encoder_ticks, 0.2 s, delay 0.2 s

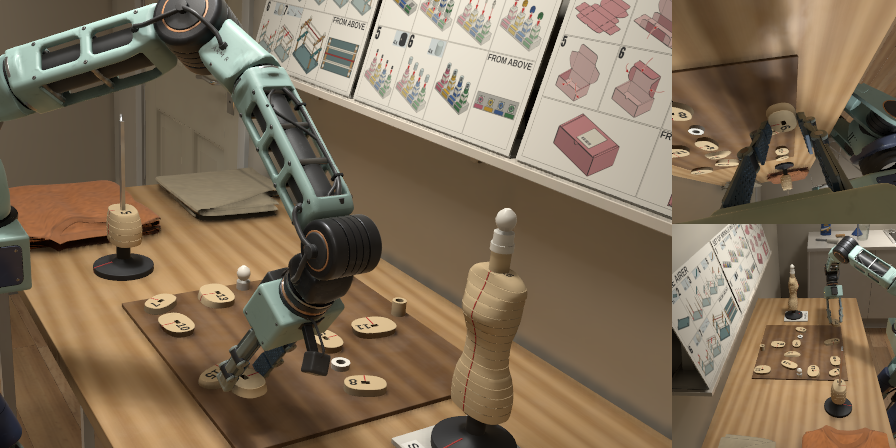R joints 33 63 -40 81 43 88 -4, 318 -330 86, -9 57 -81, -99 -16 0, 45. Torso joints 393. Base. Camera -115 -1189 634, 51 79 -33, 85 -52 7
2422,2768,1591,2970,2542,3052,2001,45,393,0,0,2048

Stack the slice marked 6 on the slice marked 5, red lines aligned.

2248,2627,1574,3081,2372,3059,1882,41,394,0,0,2048
